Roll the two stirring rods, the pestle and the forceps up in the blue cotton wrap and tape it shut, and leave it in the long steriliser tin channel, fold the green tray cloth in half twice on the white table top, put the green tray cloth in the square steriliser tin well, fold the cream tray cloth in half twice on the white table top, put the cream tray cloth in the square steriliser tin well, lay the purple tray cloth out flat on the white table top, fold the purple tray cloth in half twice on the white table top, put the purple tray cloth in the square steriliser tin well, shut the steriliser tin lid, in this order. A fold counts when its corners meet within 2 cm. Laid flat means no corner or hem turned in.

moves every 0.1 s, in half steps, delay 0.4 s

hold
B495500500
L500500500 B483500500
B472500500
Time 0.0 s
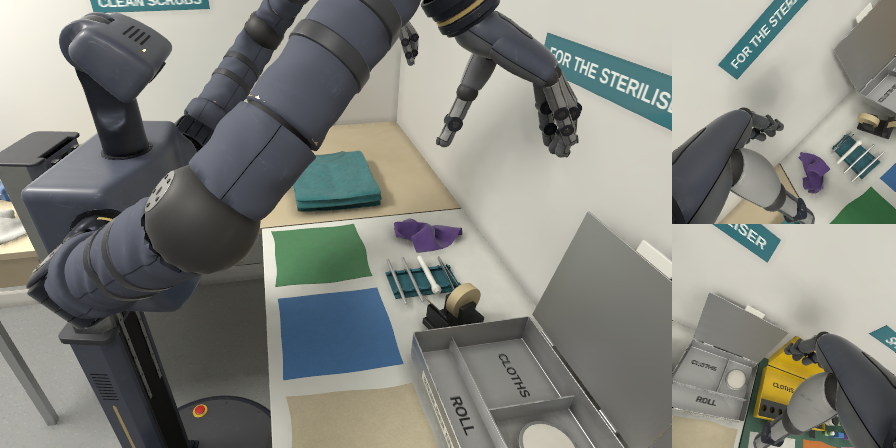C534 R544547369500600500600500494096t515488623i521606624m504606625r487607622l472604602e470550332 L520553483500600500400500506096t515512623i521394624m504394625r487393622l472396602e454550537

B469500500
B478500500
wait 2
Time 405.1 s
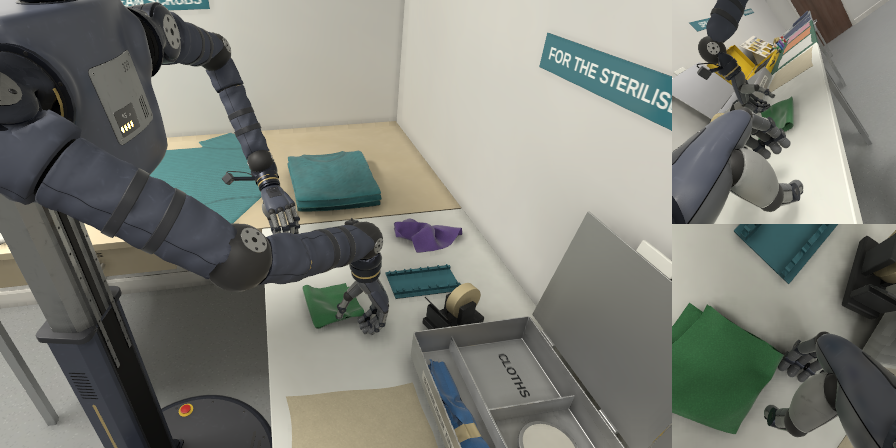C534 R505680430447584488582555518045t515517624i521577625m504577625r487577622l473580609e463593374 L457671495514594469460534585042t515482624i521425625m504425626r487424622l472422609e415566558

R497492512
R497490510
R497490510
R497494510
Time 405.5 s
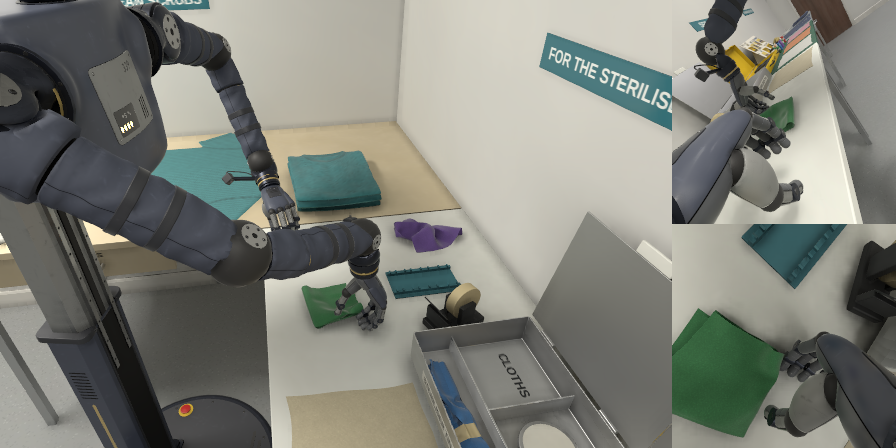C534 R504680433447584488582555518045t515517624i521577625m504577625r487577622l473580609e463593377 L457671495514594469460534585042t515482624i521425625m504425626r487424622l472422609e415566558

R495496513
R495498513e505494506
R497498512e505494508
R497496510e501498508
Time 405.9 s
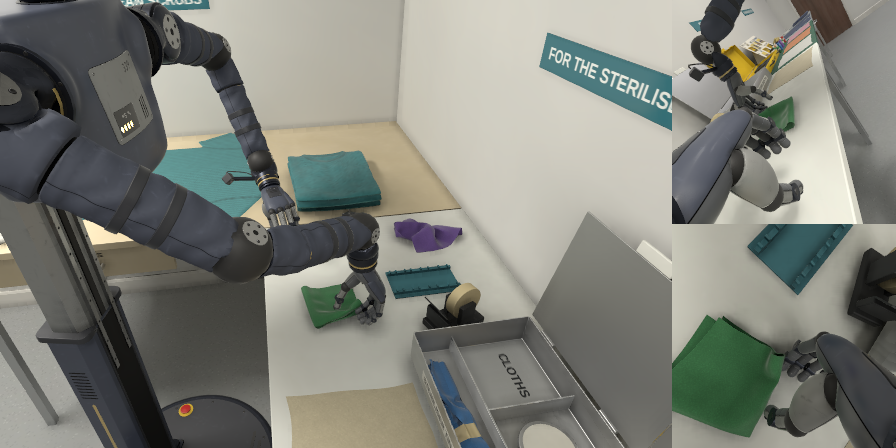C534 R504678435447584488582555518045t515517624i521577625m504577625r487577622l473580609e463593378 L457671495514594469460534585042t515482624i521425625m504425626r487424622l472422609e415566558

R499498506
hold
hold
hold
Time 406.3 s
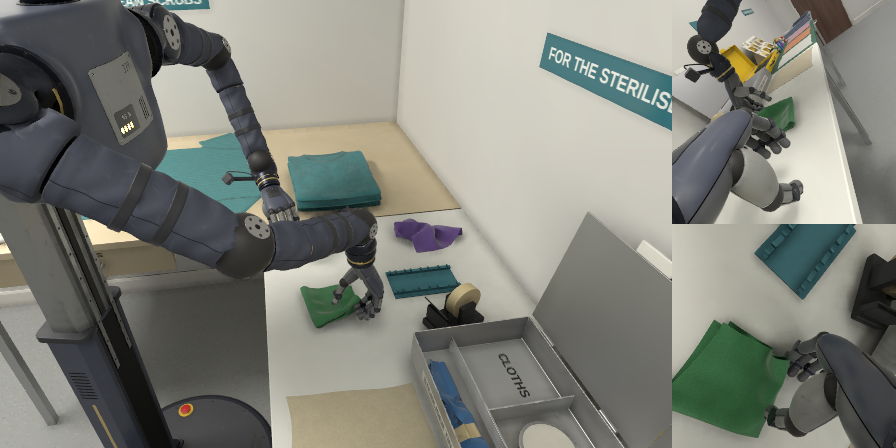C534 R503677438447584488582555519045t515517624i521577625m504577625r487577622l473580609e464592379 L457671495514594469460534585042t515482624i521425625m504425626r487424622l472422609e415566558

R498494498
R496488498
R494486499
R494486499
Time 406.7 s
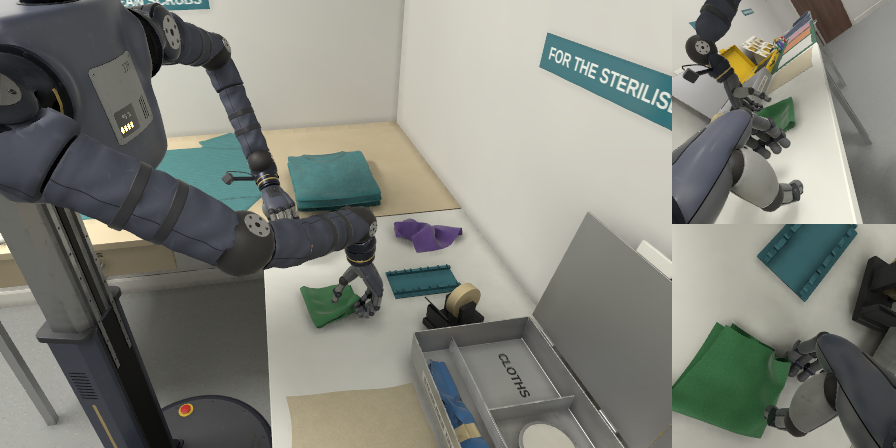C534 R503677439447584488582555519045t515517624i521577625m504577625r487577622l473580609e464592380 L457671495514594469460534585042t515482624i521425625m504425626r487424622l472422609e415566558

R494486499
R494486499
R494488501
R494488501
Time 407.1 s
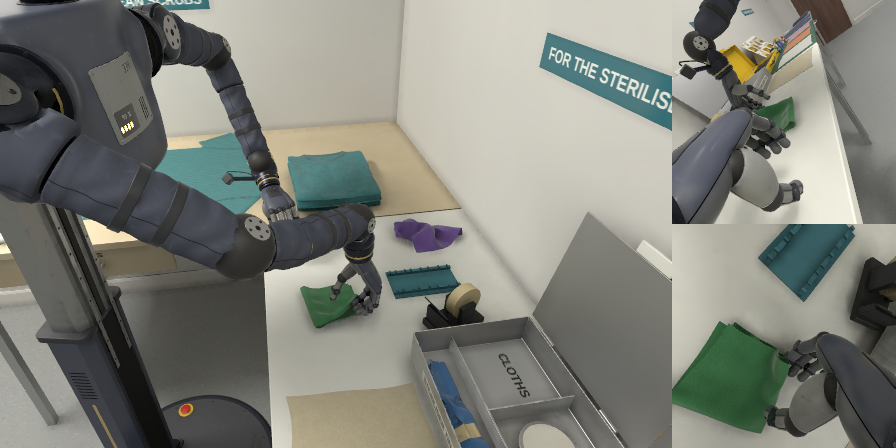C534 R502675439447584488582554519045t515517624i521577625m504577625r487577622l473580609e464592378 L457671495514594469460534585042t515482624i521425625m504425626r487424622l472422609e415566558

R492488501
R490490501
R490492505
R493496509
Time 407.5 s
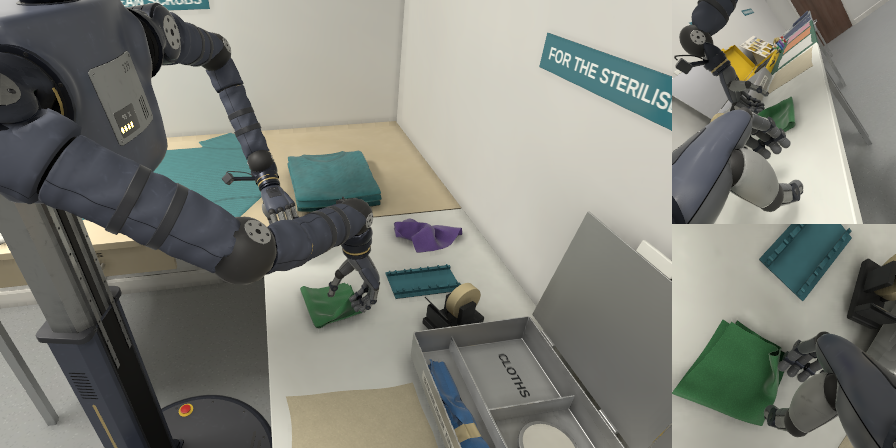C534 R501672439447584488582554519045t515517624i521577625m504577625r487577622l473580609e465592375 L457671495514594469460534585042t515482624i521425625m504425626r487424622l472422609e415566558

R493498513
R493500515
R493502513
R495502511
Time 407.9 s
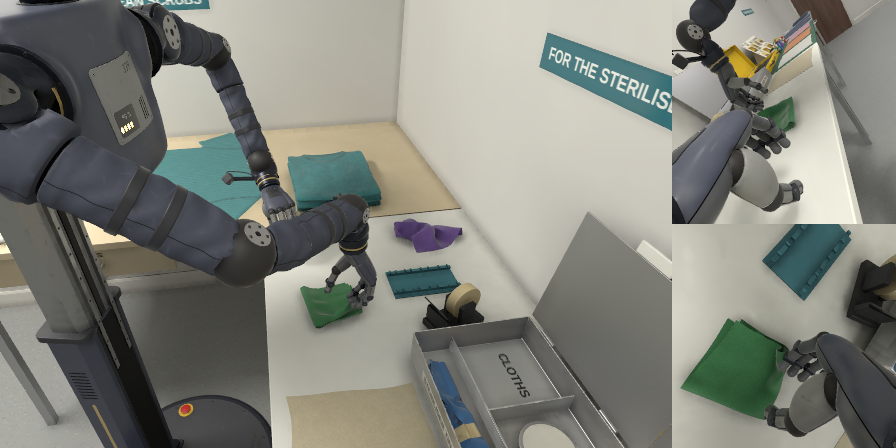C534 R499670440447584488582554518045t515517624i521577625m504577625r487577622l473580609e465591374 L457671495514594469460534585042t515482624i521425625m504425626r487424622l472422609e415566558

hold
hold
hold
R499498492502496496500t500492500i500507500m500507500r500508500l500505501 L509500493502498502500t500495500i500505500m500506500r500506500l500506500
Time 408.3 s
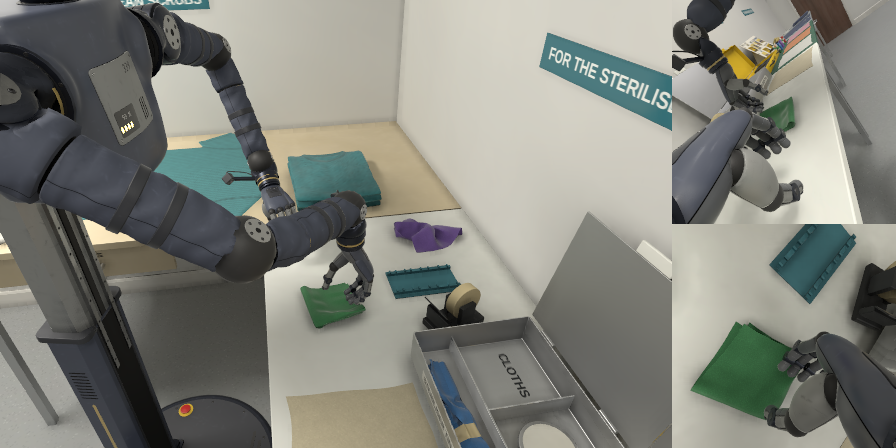C534 R497670442447584488582555518045t515517624i521577625m504577625r487577622l473580609e465592376 L457671495514594469460534585042t515482624i521425625m504425626r487424622l472422609e415566558

R500494484503492494500 L523500486504494504500
R501492474503486492500i500506500r500506500 L538498478506490503500i500505500m500506499r500506500
R502488464505482489500t500498500l500503500 L549498471509486505500t500496500i500504500l500503500
R502486458507480487500e505492435 L557498466511484507500t500499500i500501500
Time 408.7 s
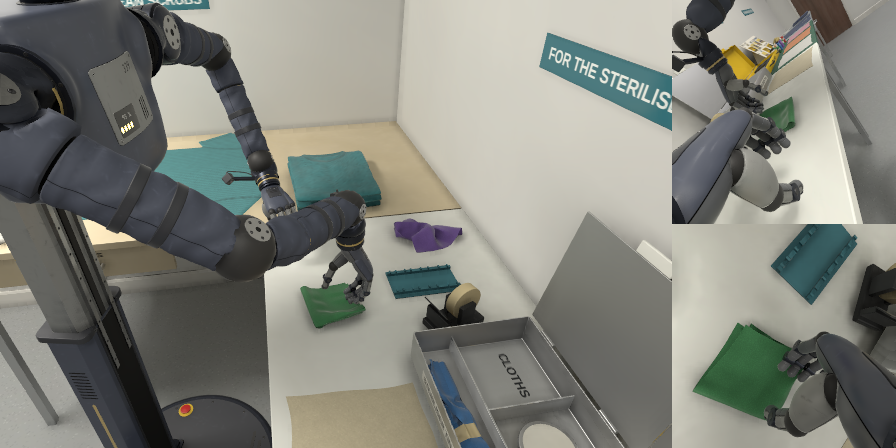C534 R497670443447584488582554519045t515517624i521577625m504577625r487578622l473580609e465592377 L458671495514594469460534585042t515482624i521425625m504425626r487424622l472422609e415566558

R499486456507478487500e505488433 L561498464511482507500t500495499i500503499m500502500
R499486456507476487500 L561500464511482507500t500499500i500501500m499500500r500501500
R501486456507476487500 L561500464511482507500t500496499i500503499m500501500
R502486458507478487500 L563498465511482505500t500500501i501500500
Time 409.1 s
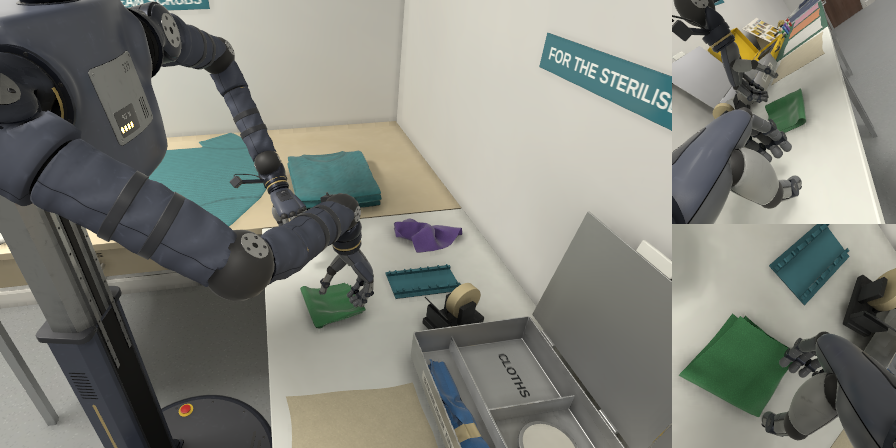C534 R498668436456588485583547530060t515509624i521584625m504584625r487585622l472586610e465592368 L467671490513596475452528583030t515476624i521431626m504431625r487431622l472429609e418568557

R500488458507478487500 L559498466511484505500t500497500i500501500m500501500
R498492464507478489500 L545502469509486505500t500494499i500502500m500502500
R499498470507480491500 L536506474507486505500t500501500i500499500m500499500
R499502474509482491500 L528508477504488504500m500499500
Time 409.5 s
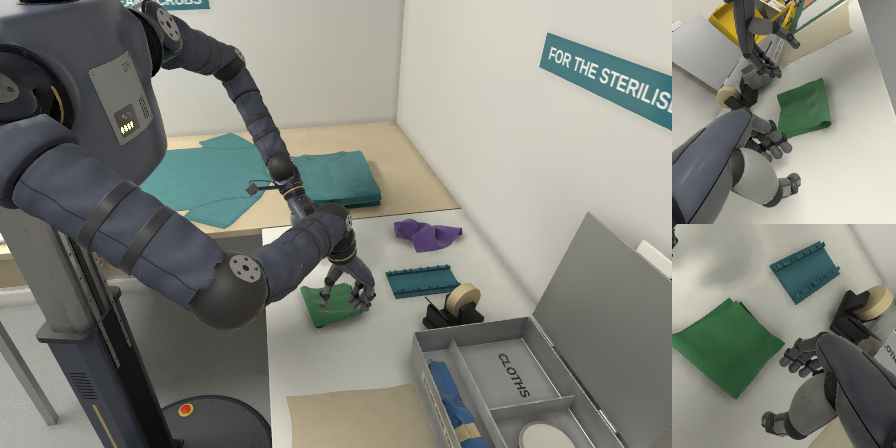C534 R498665427468593482581536547060t515509624i521584625m504584625r487585622l472587610e465589353 L480671482510598485439518577025t515473624i521433625m504432625r487432622l472429609e425573554

R497502474509482493500 L524508477502490504500
R498502476509482493500 L522510476502490504500
R500504476509482493500 L524508475504490504500
R500504476507480493500 L524508477504490504500
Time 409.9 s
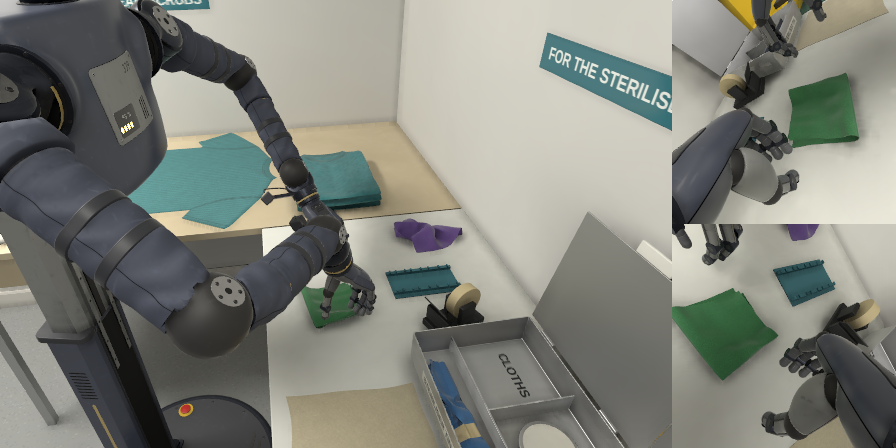C534 R499664419479596483574526561060t515509624i521584625m504584625r487585622l472587610e463588341 L490672475507599492431511571023t515471624i521434625m504433625r487432622l472429609e433578549

R500502476507480493500 L526508477504490504500
R500502476509482493500 L526510477504490504500
R499504474509482491500 L524510477504490502500
R500502476509482493500e495482474 L520510478502490502500
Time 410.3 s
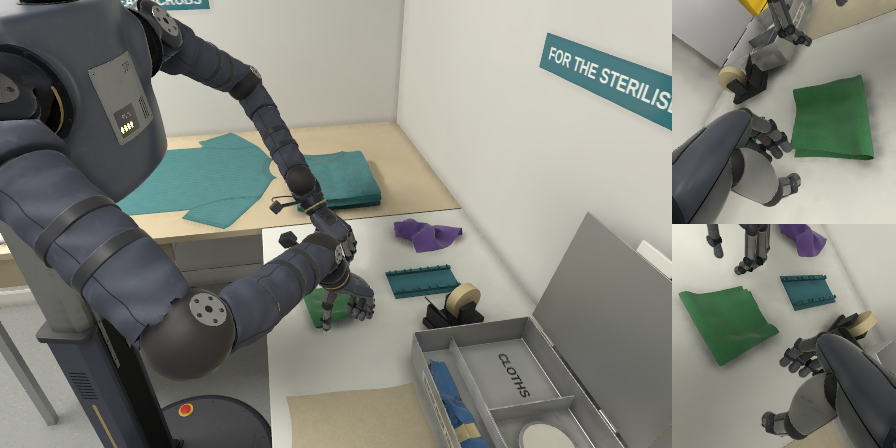C534 R499665414487598488566518573060t515509624i521584625m504584625r487585622l472587610e459587333 L495674470505600495425507566027t515474624i521432625m504432625r487432622l472429609e436583545

R500502478507482493500e498480478 L518510482502490504500
R500502482506486495500e498484482 L513510489
R499502488506490497500 L506512495
R501502490506492497500 L502514498
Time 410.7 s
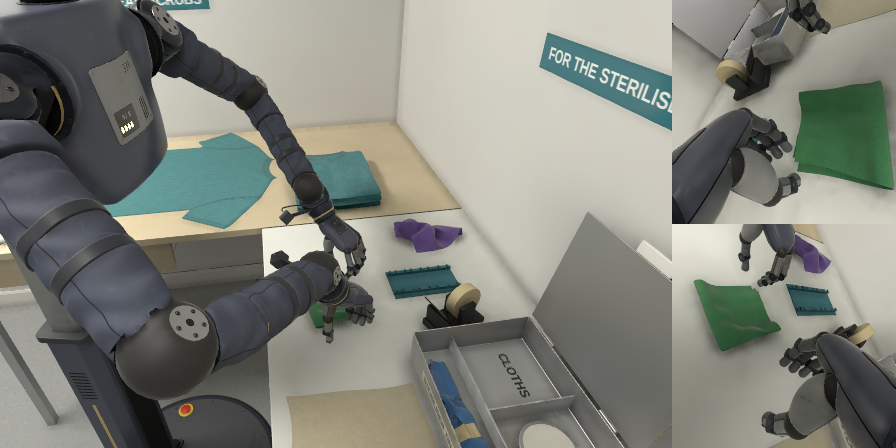C534 R499665409495600493555509583060t515509624i521584625m504584625r487585622l472587610e456584326 L500677465503600498420503560027t515474624i521432625m504432625r487432622l472429609e440588539

R499502492504492498500 L500512500500498500500
R499500492504494498500 L498510500
R501500494504494500500 L500510500
R502502496502496500500
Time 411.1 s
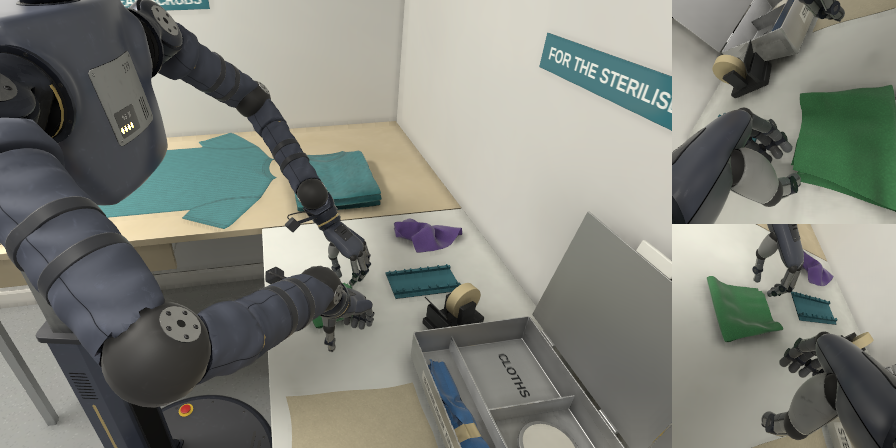C534 R499666405499600497547503588060t515509624i521584625m504584625r487585622l472587610e456581322 L502679463501600499418502557027t515474624i521432625m504432625r487432622l472429609e442591536

hold
hold
R498498500
hold
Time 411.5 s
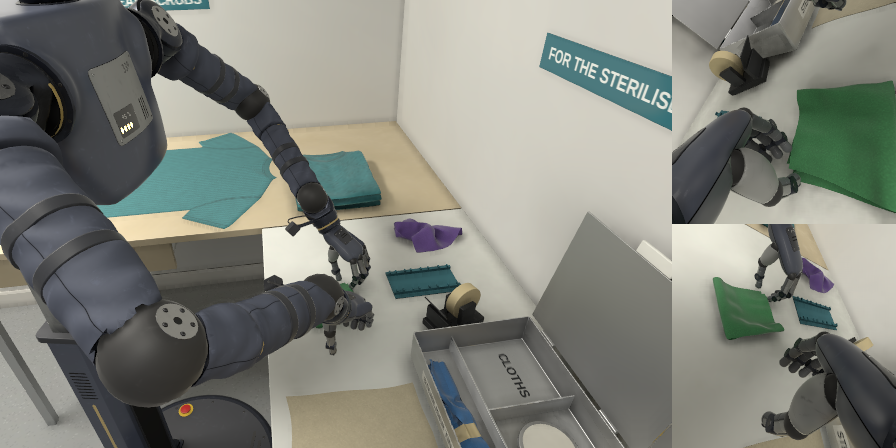C534 R499666404500600500543500591060t515509624i521584625m504584625r487585622l472587610e456579321 L502682463501600499417501556027t515474624i521432625m504432625r487432622l472429609e442592534

hold
L500506500
L500514500
L500516500
R500500500 L500514500
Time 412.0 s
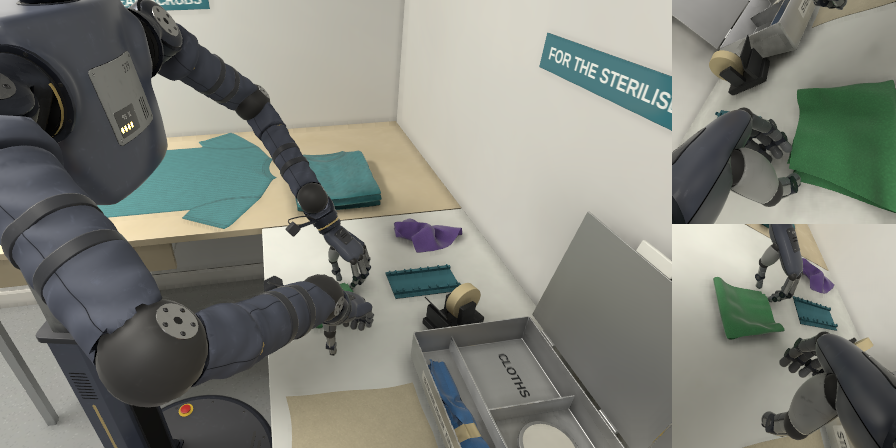C534 R499666404500600500542500591060t515509624i521584625m504584625r487585622l472587610e456579321 L502682463501600499417502556027t515474624i521432625m504432625r487432622l472429609e442593534

hold
hold
Li500500501
hold
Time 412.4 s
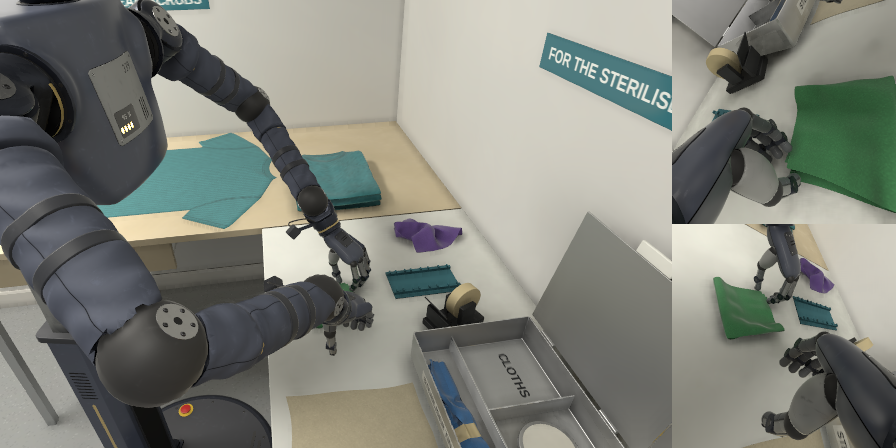C534 R499666404500600500542500591060t515509624i521584625m504584625r487585622l472587610e456579321 L502684463501600499417502556027t515474624i521432625m504432625r487432622l472429609e442594533

Lt500496500i500502500m500504500r500505500l500504500
L498504502500490500500t500495500i500505500l500505500
L496504504502480500500m500504500l500505500
L495504507502474500500i500501500m500499500r500504500l500505500
L497504508500474500500t501493498i500503499m500501500r500504500l500505500
L497504506500480500500t501490497i500505498m500503499r500504500
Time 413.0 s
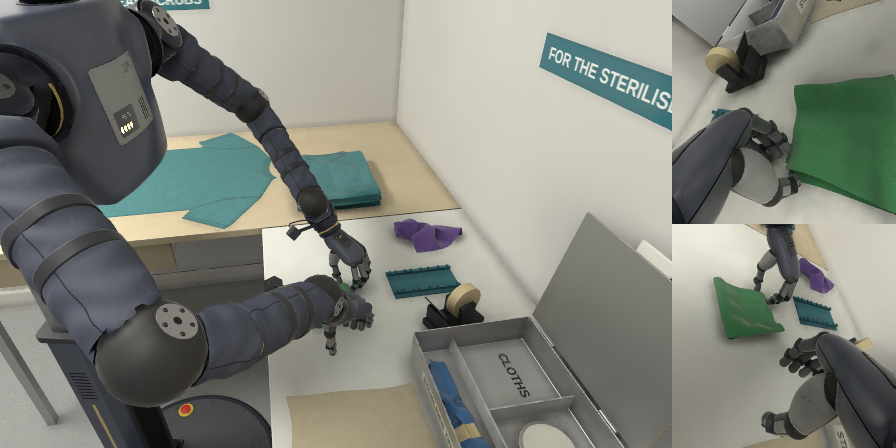C534 R499666404500600500542500591060t515509624i521584625m504584625r487585622l472587610e456579321 L503684463501600498418502557026t515474624i521433625m504433625r487433622l472430609e442594533

L498504504500486500500i500505499
L498502502502492500500
Ll500501500
Lt501498500m500501500r500501500
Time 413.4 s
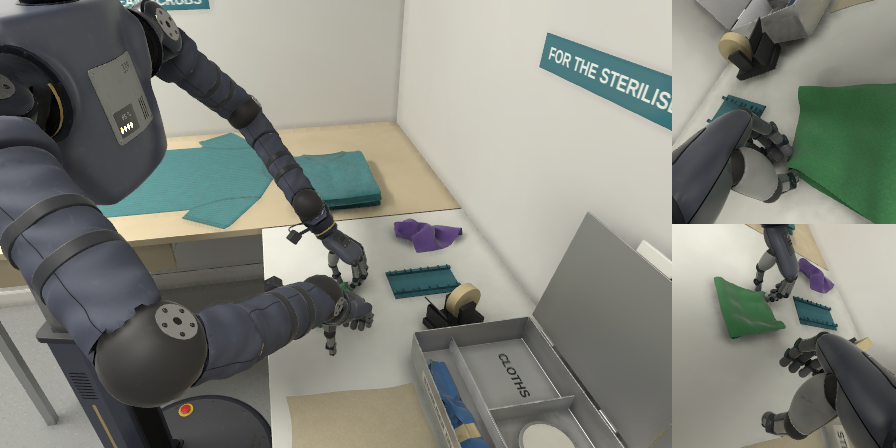C534 R499666404500600500542500591060t515509624i521584625m504584625r487585622l472587610e456579321 L502684464502600499409502542017t515468624i521437625m504435625r487439622l472437609e436598532

hold
Lt500500501r500501500l501501500
L500498500t500502501r500501500l501502500
L500496500t500503501i500500501m500500501r500502500
